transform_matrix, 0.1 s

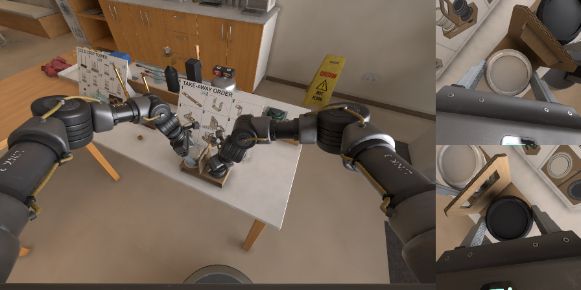R 563 2 93, 35 25 -90, 57 -82 0, 85. L 616 113 93, 3 -36 -93, -100 -8 0, 85. Base. Head 0 50. Camera 127 0 734, 64 0 -77, 0 -100 0
right matrix: 0.743 0.572 0.349 0.563 0.516 -0.820 0.245 0.002 0.426 -0.002 -0.905 0.093; gripper: 0.085
left matrix: 0.077 -0.996 0.033 0.616 -0.930 -0.084 -0.358 0.113 0.360 -0.003 -0.933 0.093; gripper: 0.085
base: 0.000 0.000 0.000
head: 0.002 0.873

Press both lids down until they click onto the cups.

right matrix: 0.743 0.572 0.348 0.563 0.516 -0.820 0.245 0.003 0.426 -0.003 -0.905 0.093; gripper: 0.082
left matrix: 0.077 -0.996 0.035 0.616 -0.930 -0.084 -0.358 0.112 0.360 -0.005 -0.933 0.093; gripper: 0.082
head: 0.004 0.873
